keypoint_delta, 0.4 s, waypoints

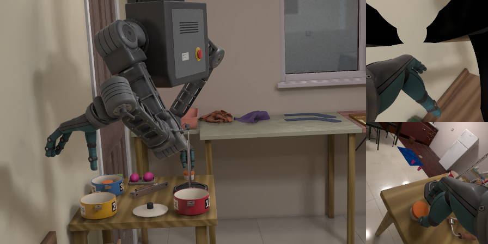R -13 611 2140, 1 100 -6, 46 -6 -89, 32, tips 15 14 124, 15 78 126, 6 43 74, -10 41 66. L -290 309 1212, -24 96 12, 87 27 -40, 96, tips 15 12 123, 21 -106 124, 4 -106 125, -12 -107 122. Base. Camera 671, -1 19 98, 100 6 0

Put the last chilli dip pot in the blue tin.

R501503499498500505503500497t500498500i500503500m500500500r500500500 L500500500 B500500500
